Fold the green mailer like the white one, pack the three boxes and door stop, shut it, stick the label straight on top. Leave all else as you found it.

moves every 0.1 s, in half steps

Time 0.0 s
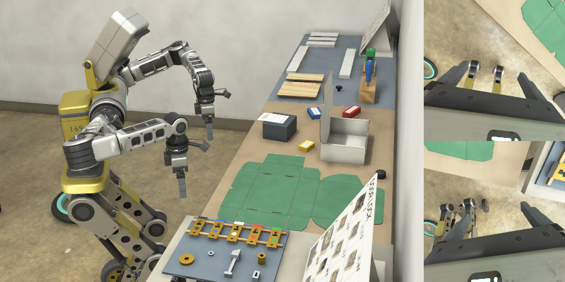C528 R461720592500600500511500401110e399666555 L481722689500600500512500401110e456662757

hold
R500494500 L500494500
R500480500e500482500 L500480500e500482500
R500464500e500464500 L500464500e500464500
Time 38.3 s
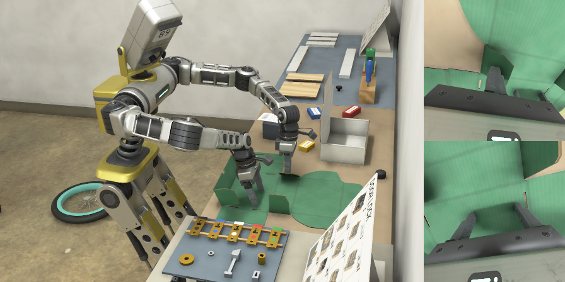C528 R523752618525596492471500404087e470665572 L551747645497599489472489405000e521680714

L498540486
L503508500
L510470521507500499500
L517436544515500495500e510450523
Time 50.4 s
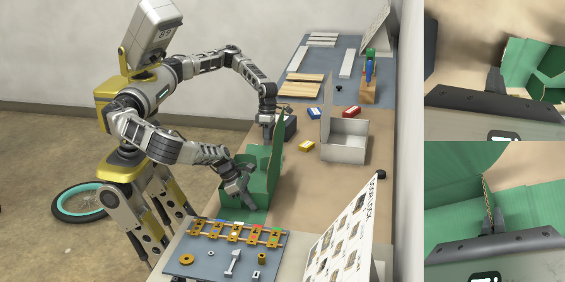C528 R518751601550585485471500404002e455667558 L537743696493597476473475407000e508673770

L491504465462500511500
L489512457465500509500
L491494463477500504500
L494472468489500499500
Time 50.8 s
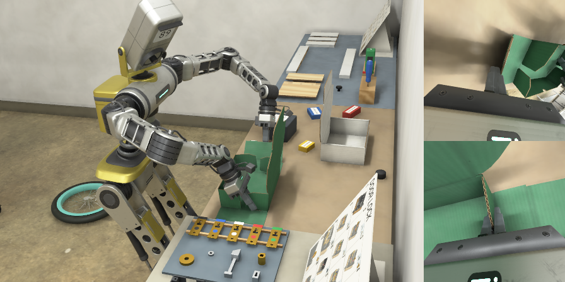C528 R518751601550585484471500404002e455667558 L535742689488589457475455414000e505676773

L496462471496500495500
L496460471499500493500
L495462470499500490500e506480495
L495464467499500490510
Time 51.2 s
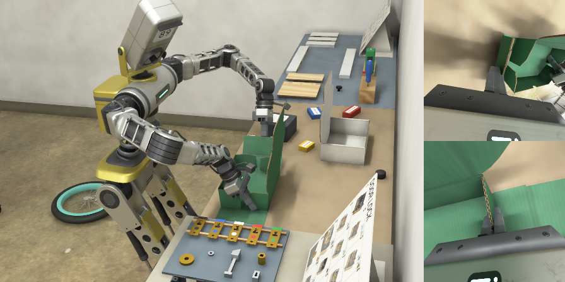C528 R518751601550585484471500404002e456667558 L534733683494590456472456415000e506673772

L496468464498500491506
L496472461496500490509
L496478456495500488500
L495484454494502487522
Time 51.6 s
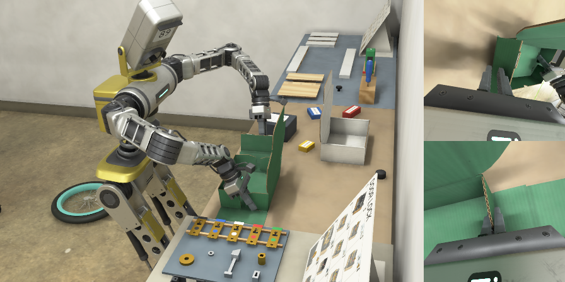C528 R518751601550585484471500404002e456667558 L533727675501589453468456416028e509671769

L496494453490502485500
L495502451485502486517
L494514453485502489500
L493522456484504490507
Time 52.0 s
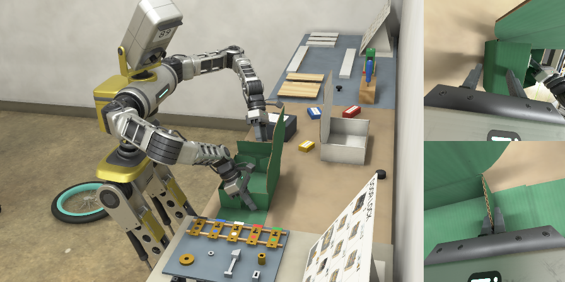C528 R518751601550585484471500404002e456667558 L531727666508584446463452420053e511673765

L496530461484504490500
L496534464489502491490e508518488
L496534471504498489500e516510473
L497534479517494486495e523506456
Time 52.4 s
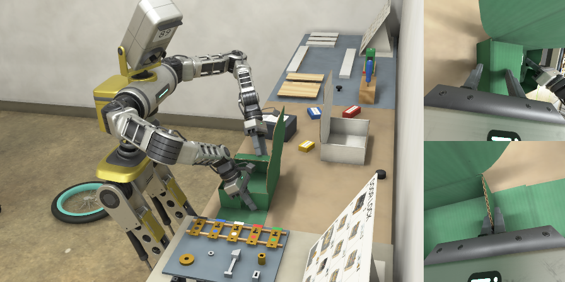C528 R518751601550585484471500404002e456667558 L530734657516579441458451423045e513677761

R501516502 L501528486525490483500
L505524496529486485495
L506522500531484484500
L507524502531484484500
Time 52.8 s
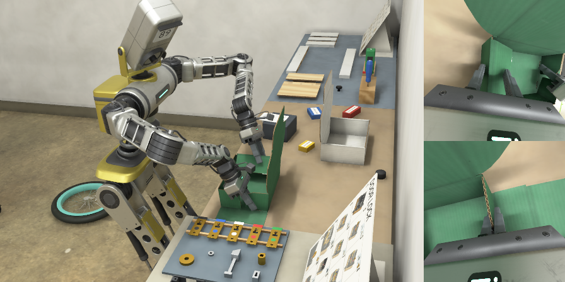C528 R518751601550585484471500404002e456667558 L530739656531586460461473412041e518677750

L508530503530484482497
L510534505528484481500
L507540502527484482500
L506540500524486488487
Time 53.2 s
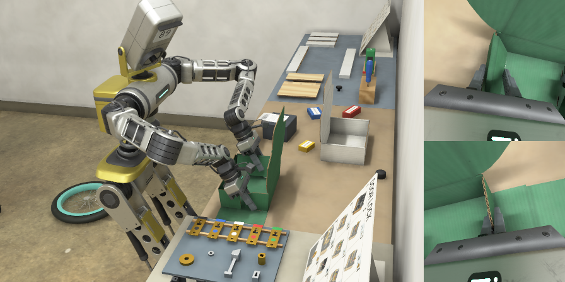C528 R518751601550585484471500404002e456667558 L531745657546587482470496405029e522679736

L507526508515492493500
L502514506504498499490
L505506512501500502490
L505504515501500502490
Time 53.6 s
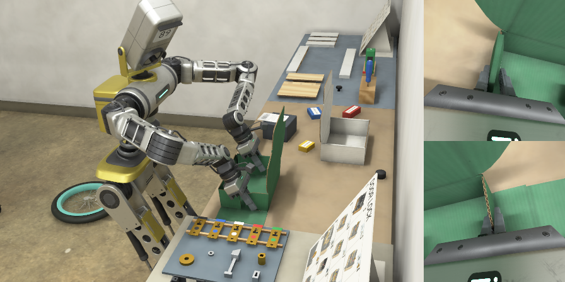C528 R518751601550585484470499404002e456667558 L532746658548586485472499404020e522679733

L505500515503500500490
L505500512506500500491
L505500506506500500492
L504500505
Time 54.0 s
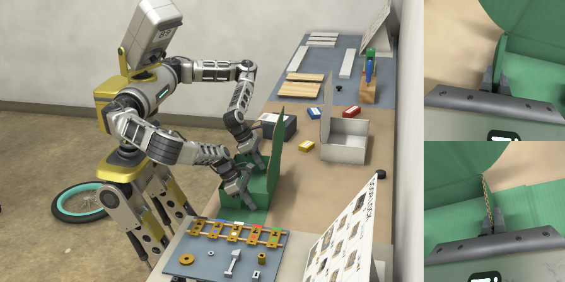C528 R518751601550585484471500404002e456667558 L532746659548587486472500404010e522679735

L504500502502500499497
hold
L503500500500500500497
L503502500
L503508500
L503516500
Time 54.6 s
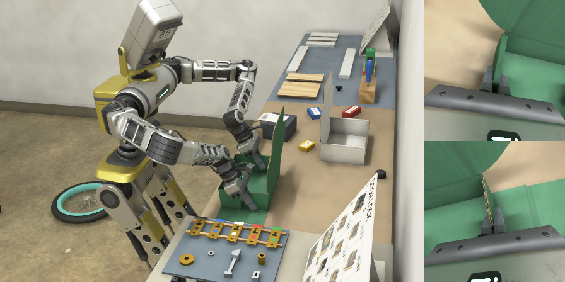C528 R518751601550585484471500404002e456667558 L532746659548587486472500404009e522679734

L503524500
L501532502
L501540502501500502509
L501546502
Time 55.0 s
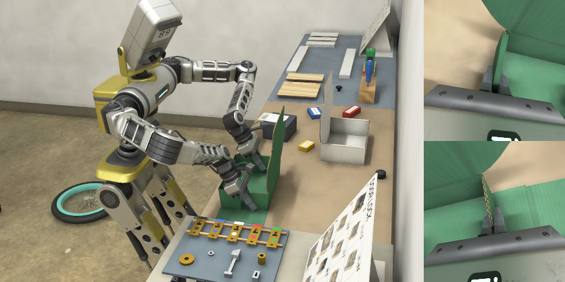C528 R518751601550585484471500404002e456667558 L532749659548586486472500404010e522681734

L504534499
L503536500
hold
L506534500
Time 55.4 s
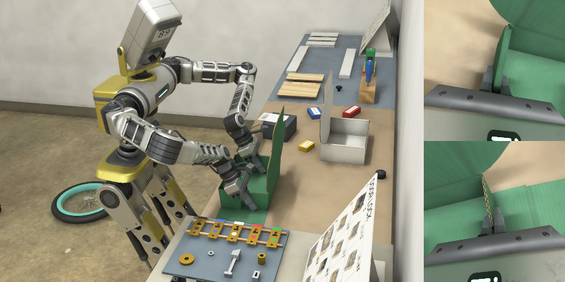C528 R518751601550585484471500404002e456667558 L531750659547587487472500404010e521681734

L506534500
hold
R501514502 L507532502
R504510507 L509520508
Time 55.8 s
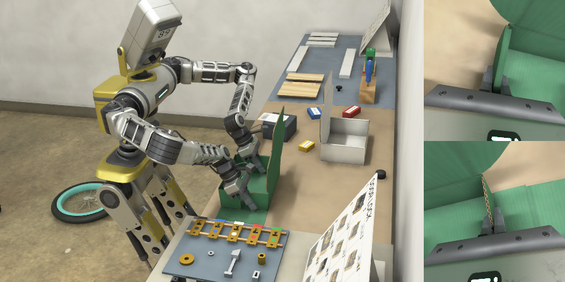C528 R518751601550585484471500404002e456668558 L531750659546588487472500404010e521681734

R506504519 L516508518499502496500
R511502538502502499500 L523504536
R516502549 L525506547499502496500
R516502552500502497500 L525506550500502497500
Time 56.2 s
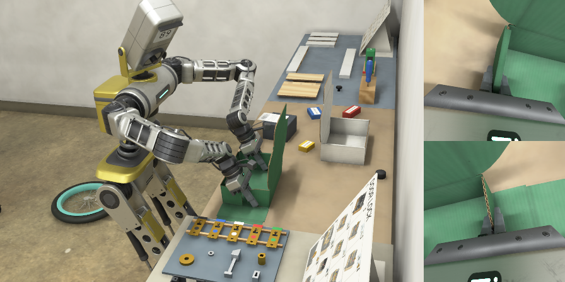C528 R520751607550585484469500405002e461668562 L535750665547587485470500405010e520680741

R516502549 L525508547500502497500
R513502542499502498500 L521508540500502497500
R509502532 L516508531
R507502518 L510508518
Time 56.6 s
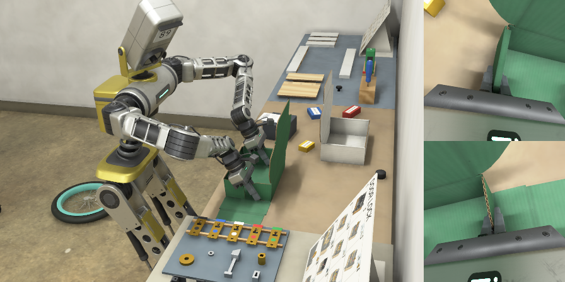C528 R523751616549585483467500405002e467670568 L538750674546587484468500405010e518678750

hold
hold
R500500503502500499510 L503512500500500497504
R498498501502500499512 L504514499500500497490
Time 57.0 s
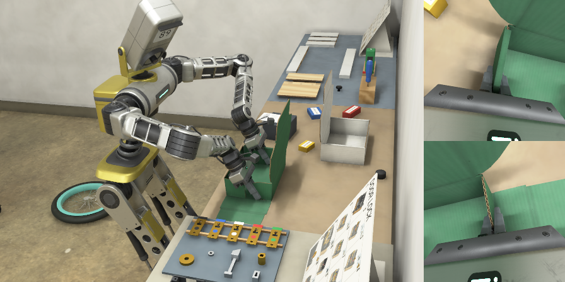C528 R523750616550585483467500405012e467670569 L539750674547587484468500405010e518678751

R499498498 L504518499
R500490497498500501500 L504522499
R497460497503500516500
R492426497509500529500 L504522499499500498500
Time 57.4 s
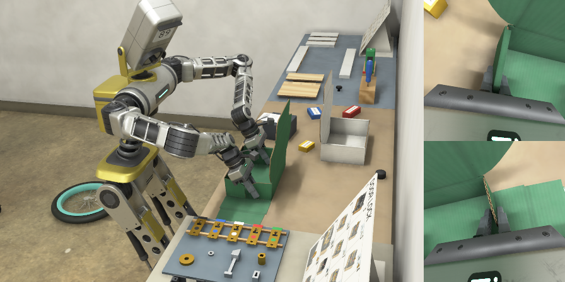C528 R522746616546587484467500405014e467667568 L539750674547587485468501405009e518678750

R488410495513500536500
R484414487513500536495
R472446461510500533500
R460480432509500529500
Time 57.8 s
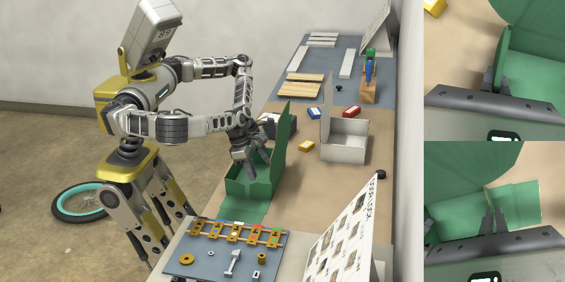C528 R517729612522597492467500405009e460656564 L539750674547587485468500405009e518678750

R455504417508500525500e438500453
R455516415507500520491
R460530421502500517500
R468544430499500514500
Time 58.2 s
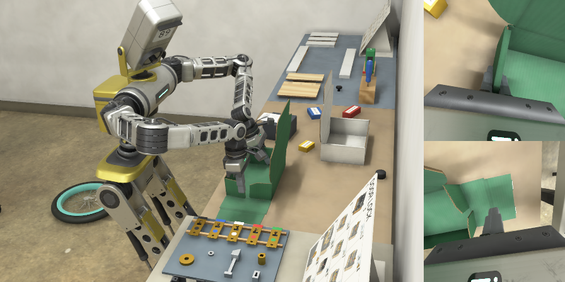C528 R507732594507600497468499405000e448658555 L539750674547587485468501405009e518678750

R476554439496500511500
R481560445495500510500
R484564451492500509500
R485560455494502508500
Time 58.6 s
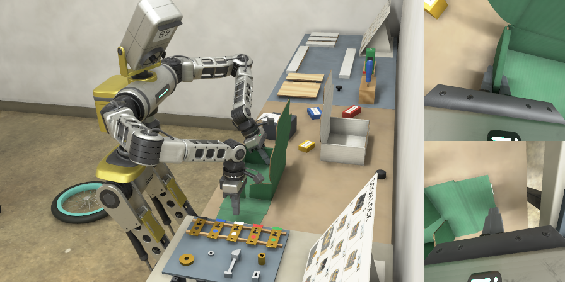C528 R502744582499600493468494405000e444664552 L539750674547587485468501405009e518678750

R492538472495500504500
R499514490498500501500
hold
R503500500
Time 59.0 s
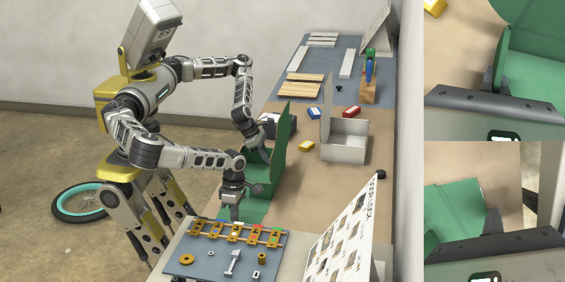C528 R501749579497600492468491406000e444666552 L539750674547587485468501405009e518678750

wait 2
R504502499
hold
R504502499
hold
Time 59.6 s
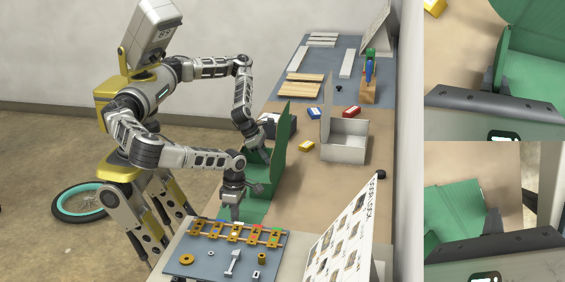C528 R501749578497600492468491406000e444666552 L539750674547587485468501405009e518678750

R503502500
hold
R503508500
R504516502
R504520502e510500505
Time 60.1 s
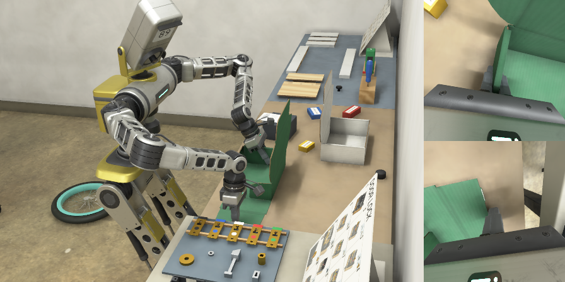C528 R501751579497600492468492406000e445666552 L539750674547587485468501405009e518678750

R504520502
R505516506
R505510512
R507496515
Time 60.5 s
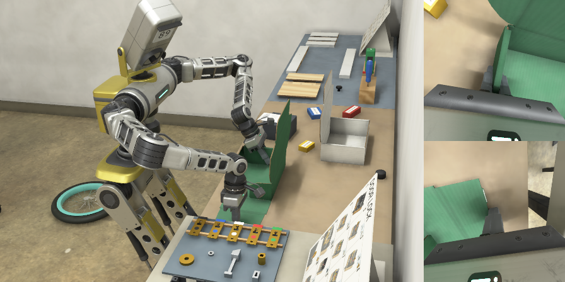C528 R502753580497600492468491406000e447667553 L539750674547587485468501405009e518678750

R506482513503500500500
R508468512512500495500
R509464516525498492500
R510470521533498490500
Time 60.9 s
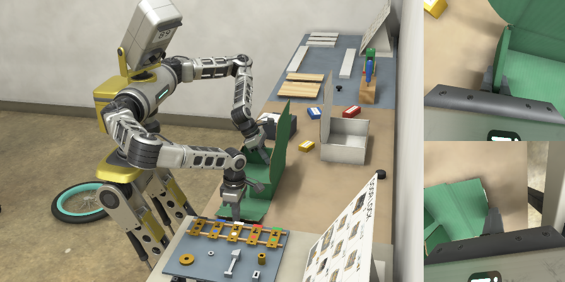C528 R502747581500600499468499405000e443665551 L539750674547587485468501405009e518678750

R510476521535500488500
R510484523536500487500
R511490525538500489500
R513500531538500489500
